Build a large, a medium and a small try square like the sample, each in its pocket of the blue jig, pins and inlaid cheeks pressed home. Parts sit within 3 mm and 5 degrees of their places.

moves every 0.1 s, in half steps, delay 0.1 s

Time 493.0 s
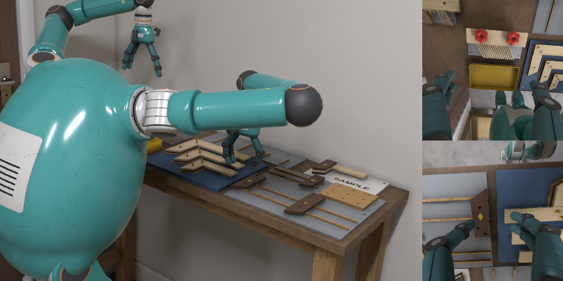C520 R536649608498600501421498562059t500462646i512538647m488538647e560585538 L453606697500600500579500439126t500575645i512426647m488426647e382569706

R526520477t500505500i500495500m500495500
R515522487t500505500i500495500m500495500
R505520496i500498500m500497500
R500512500t500514497i500489498m500489498
R500504500t500505499i500496499m500496499
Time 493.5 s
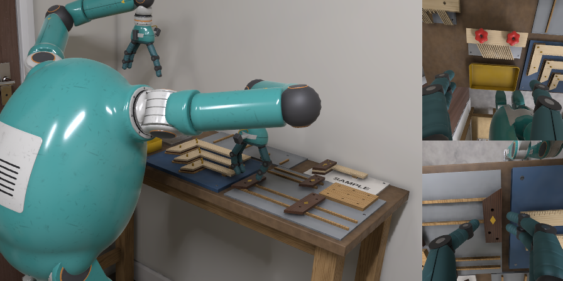C520 R541654604498600501421498562046t500468646i512532647m488531647e558584532 L453606697500600500579500439126t500575645i512426647m488426647e382569706

Rt500499500i500499500m500501500
R500500500m500504501
hold
hold
hold
R500510500501500498500
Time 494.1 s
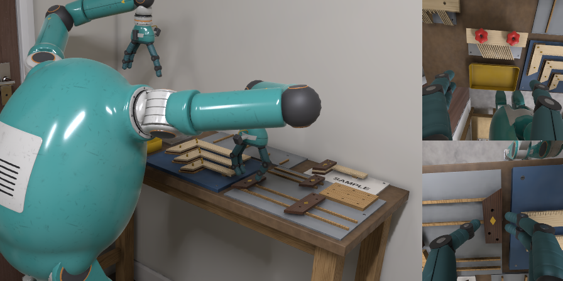C520 R541654604499600501421499562042t500470645i512529646m488530647e558584532 L453606697500600500579500439126t500575645i512426647m488426647e382569706

R500520500501502498500
R498522499
R498518499500502500500
R500514500
R500512500
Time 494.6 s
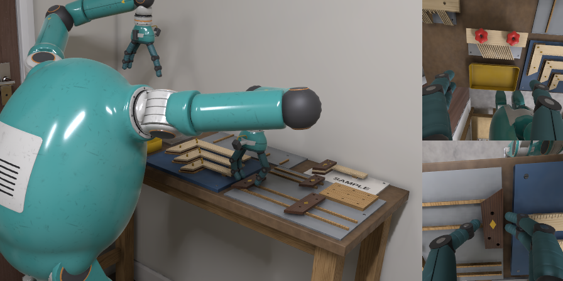C520 R540659604499600501422499563042t500470645i512530646m488530647e558586532 L453606697500600500579500439126t500575645i512426647m488426647e382569706

hold
hold
Rt500504500i500496500m500496500
Rt500505500m500495500
Ri500496500m500495500
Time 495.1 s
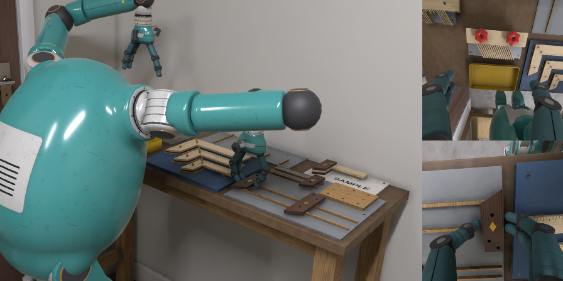C520 R540660604499600501422499563040t500471645i512528646m488528647e558586532 L453606697500600500579500439126t500575645i512426647m488426647e382569706

Rt500505500i500496500m500495500
Rt500499500i500499500m500499500
Rt500505499i500497500m500496499
Rt500510497i500494498m500493498
Rt500515495i500491497m500490497
hold
Rt500513496i500490498m500489497
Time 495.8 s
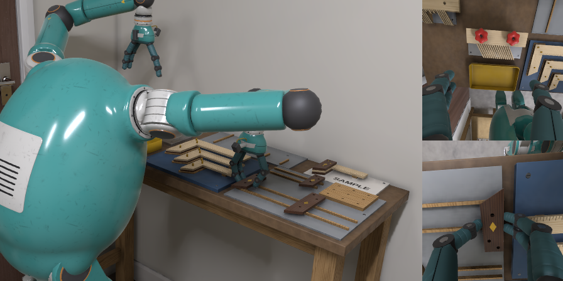C520 R540660604499600501422499563033t500475645i512525646m488525647e558586532 L453606697500600500579500439126t500575645i512426647m488426647e382569706

hold
hold
hold
R500496500
R500492500
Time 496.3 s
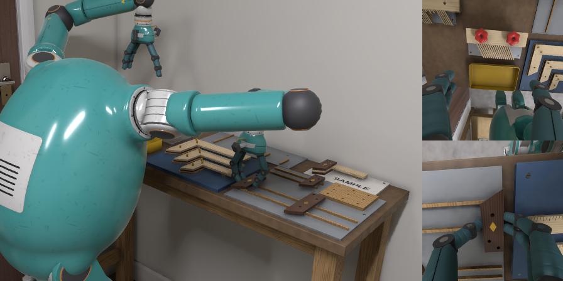C520 R540660604499600501422499563033t500475645i512525646m488525647e558586532 L453606697500600500579500439126t500575645i512426647m488426647e382569706

R500490500
R500488500
R500488500
hold
hold
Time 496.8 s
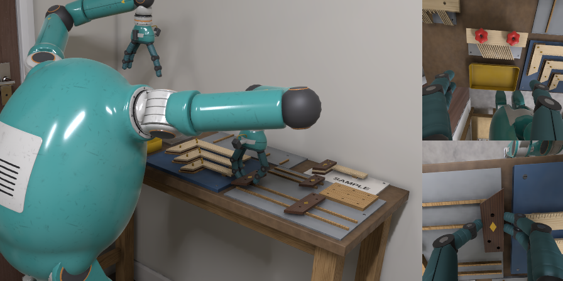C520 R540657604499600501422499563033t500475645i512525646m488525647e558585532 L452606697500600500579500439126t500575645i512426647m488426647e382569706

hold
R500482503
R496464505
R485460516e503490515
R468468531
R453482547
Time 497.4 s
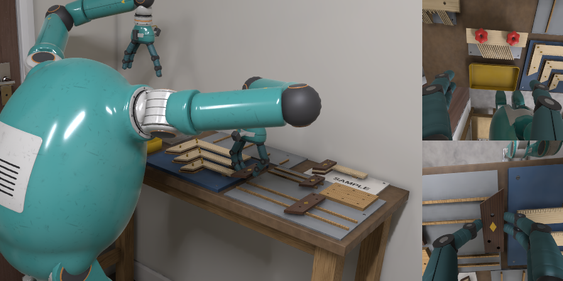C520 R539651606499600501422499563033t500475645i512525646m488525647e558584533 L452605697500600500579500439126t500575645i512426647m488426647e382569706

R440496558
R437500562502498501500
R437500562
R437500562e504520602
R434502563
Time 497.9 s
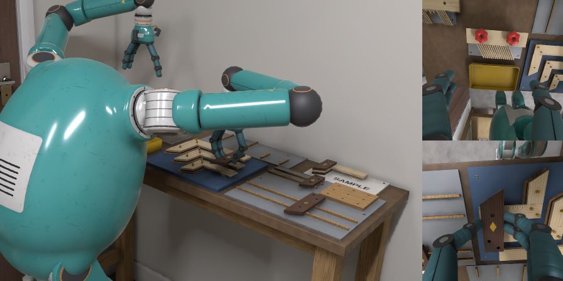C520 R521649623499600502422498562033t500475645i512525646m488525647e563592562 L453606697499600500579500439126t500575645i512426647m488426647e382570706

R435502561
R438500561
R439500559502498501500
R442500556
R452504546
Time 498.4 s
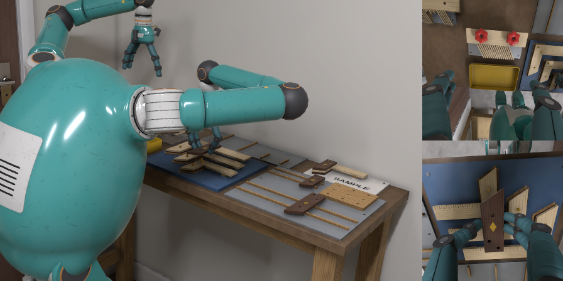C520 R505649638499600502421498562033t500475645i512525646m488525647e560596584 L453606697500600500579500439126t500575645i512426647m488426647e382570706

R464508533
R480516520
R492522507
R497518500
R500510500e500498500
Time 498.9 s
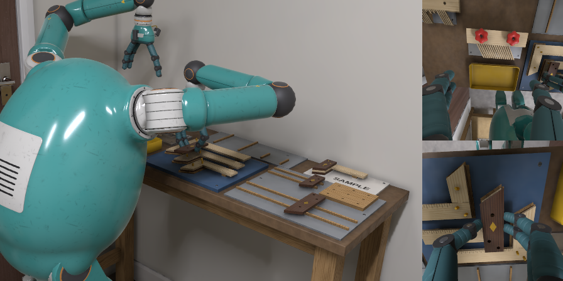C520 R497653646498600502421498562033t500475645i512525646m488525647e555600596 L453606697500600500579500439126t500575645i512426647m488426647e382570706

hold
hold
hold
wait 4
R499502502
R499504502498500499500
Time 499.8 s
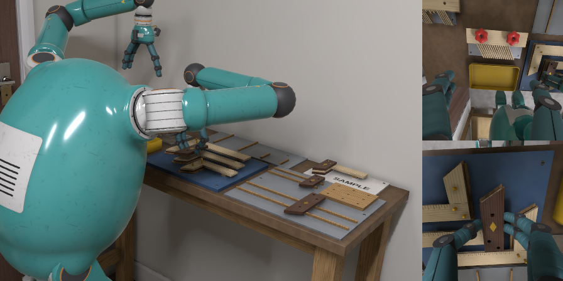C520 R497653646498600502421497561033t500475645i512525646m488525647e555599596 L453606697500600500579500439126t500575645i512426647m488426647e382570706

R499506502
hold
R500504500
R501504498
R500504500
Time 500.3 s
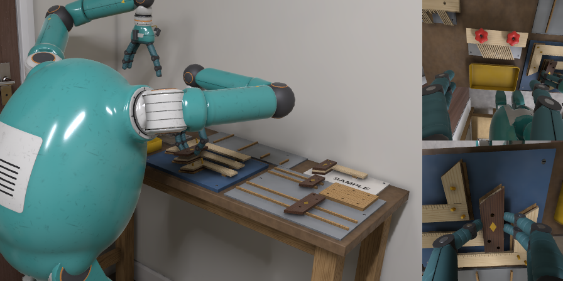C520 R497655646499600501421498562033t500475645i512525646m488525647e555599597 L453606697500600500579500439126t500575645i512426647m488426647e382570706

R500504500
hold
R500502500
hold
hold
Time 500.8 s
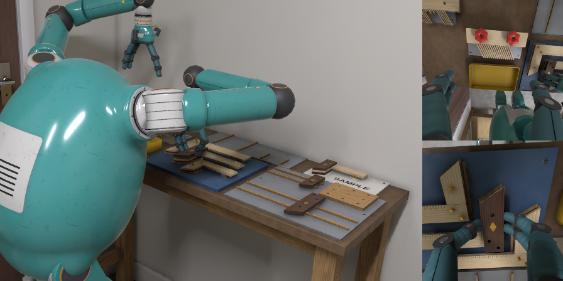C520 R497655646499600501421498561033t500475645i512525646m488525647e555600597 L453606697500600500579500439126t500575645i512426647m488426647e382570706

R500502500t500512497i500489497
R500504500
R500506500
R500504500
R500502500
R500502500
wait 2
R500502500t500506499i500495499m500495499
Rt500501500i500500501m500500501
Rt500499500i500502500m500502500
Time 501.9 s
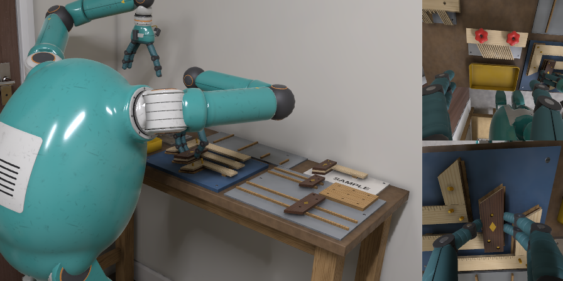C520 R497656646499600501421498561034t500474646i512526647m488526647e555600596 L452606697500600500579500439126t500575645i512426647m488426647e382570706

Rt500497500i500503500m500503500
Rt500496499i500504499m500504499
Rt500497500
Rt500498500i500502500m500502500
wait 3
R500480500
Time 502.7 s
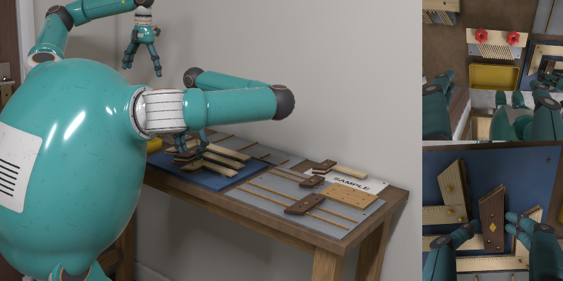C520 R497657646499600501421498561043t500470646i512530646m488530647e555601596 L453606697500600500579500439126t500575645i512426647m488426647e382570706

R505460496
R530460475
R554472450t500499500
R569488434
R574498431
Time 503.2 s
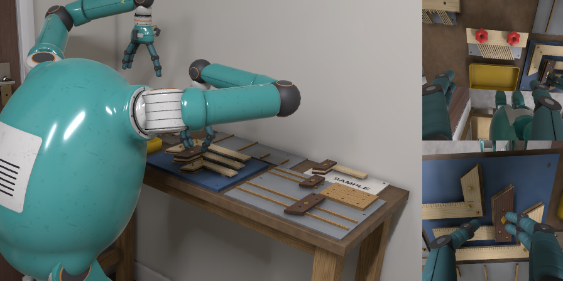C520 R503649641499600502421498561043t500470646i512530646m488530647e558596588 L452606697500600500579500439126t500575645i512426647m488426647e382570706

R575500429
R578500429i500501500m500501500
R578500429e501468377
R575500429
R575500429
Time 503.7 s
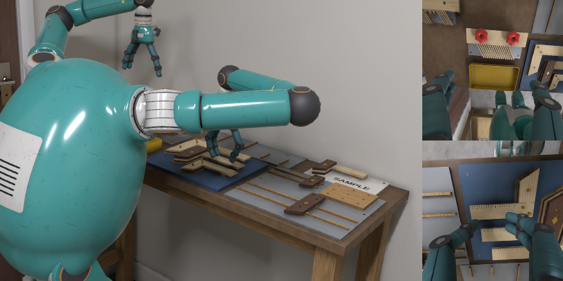C520 R524649621499600502421498561044t500469646i512530646m488530647e563591556 L453606697500600500579500439126t500575645i512426647m488426647e382570706

R575502429t500499500
R577500430
R578500429498498499500
R576500428
R575500429t500499500i500501500m500501500
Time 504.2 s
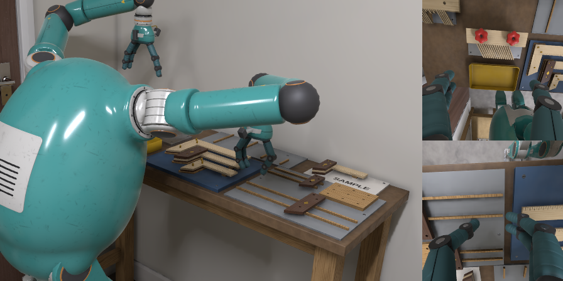C520 R548649600499600501421498561045t500468645i512531646m488530647e552578523 L452606697500600500579500439126t500575645i512426647m488426647e382569706

R575500429
R575500429
R575500429499500502500e467482467
R571504434
R559512447
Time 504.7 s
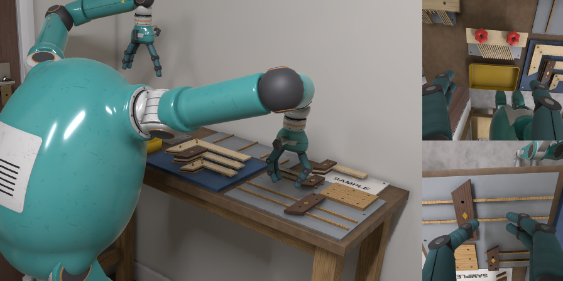C520 R569649580498600501421498561046t500467645i512531646m488531647e542571512 L452606697500600500579500439126t500575645i512426647m488426647e382570706

R542520459
R522524479
R506520495
R500512500
hold
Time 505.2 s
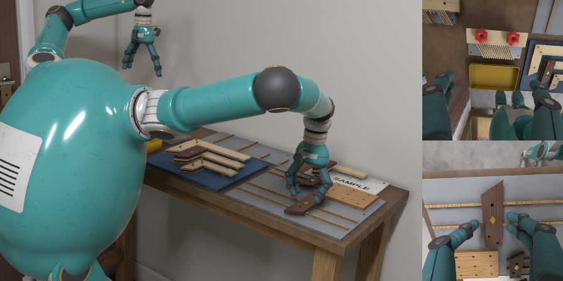C520 R576654573498600501421498561046t500467645i512531646m488531647e542570512 L453606697500600500579500439126t500575645i512426647m488426647e382570706

hold
hold
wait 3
R498512499501502498500
R498520499
R498520499501502498500
